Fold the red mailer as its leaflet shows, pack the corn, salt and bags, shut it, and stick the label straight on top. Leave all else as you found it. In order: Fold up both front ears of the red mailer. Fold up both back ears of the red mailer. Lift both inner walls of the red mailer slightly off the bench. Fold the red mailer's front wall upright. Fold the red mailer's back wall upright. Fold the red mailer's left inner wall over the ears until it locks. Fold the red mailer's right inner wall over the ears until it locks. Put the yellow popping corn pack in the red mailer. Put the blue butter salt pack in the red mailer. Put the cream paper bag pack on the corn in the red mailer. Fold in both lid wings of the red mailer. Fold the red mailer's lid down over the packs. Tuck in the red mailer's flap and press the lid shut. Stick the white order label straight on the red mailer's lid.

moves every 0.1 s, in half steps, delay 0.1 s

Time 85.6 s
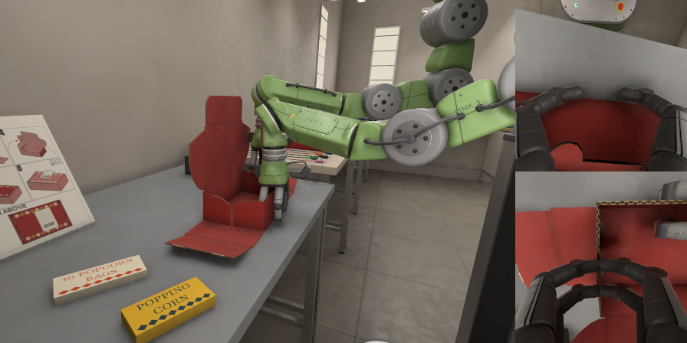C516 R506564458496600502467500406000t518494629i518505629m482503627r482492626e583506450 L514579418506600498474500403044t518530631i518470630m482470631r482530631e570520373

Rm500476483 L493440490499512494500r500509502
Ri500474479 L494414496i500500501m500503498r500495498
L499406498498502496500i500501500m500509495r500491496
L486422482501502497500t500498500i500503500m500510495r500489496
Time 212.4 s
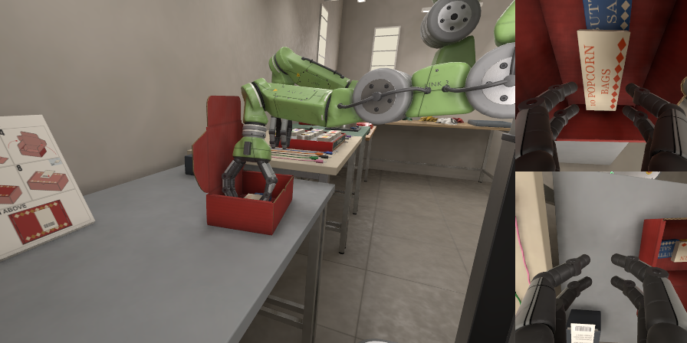C516 R521542483500600499470499405028t519478646i518522647m482522646r482478646e591502458 L496564416492597475596500471066t518541647i518459647m482459647r482541646e560502382

R497490493503484501500 L499430494497516499500t500492500i500508500m500508500r500492500
R493484485503470503500 L498464490494532496500t500488500i500512500m500512500r500488500
R490480483506464504500 L497484488493540494500t500488500i500512500m500512500r500488500
R491478484508462503500 L496486486494540496500t500488500i500512500m500512500r500488500
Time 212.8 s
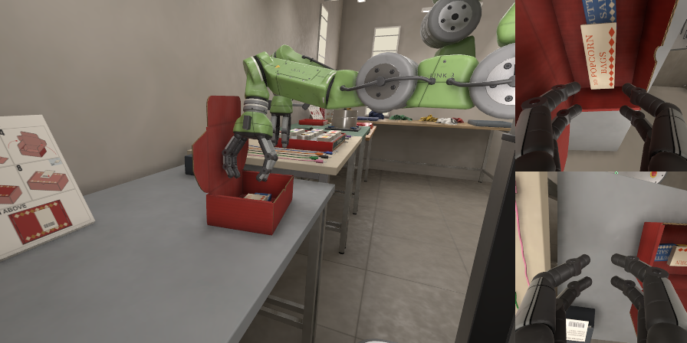C516 R520540481498600501485501401028t519478646i518522647m482522646r482478646e590502457 L496550415490596474590498456048t518532647i518467647m482467647r482533646e561497381

R491478484505462502500 L496484486494540496500t500497499i500504499m500504499r500497499
R491478484505464502500 L498484486492540497500t500494498i500509498m500509498r500491498e505514496
R491478484506464504500 L497484488492540497500t500498500i500503500m500504500r500497500
R491478484506462504500 L497484488494540496500t500497500i500504500m500503500r500497500
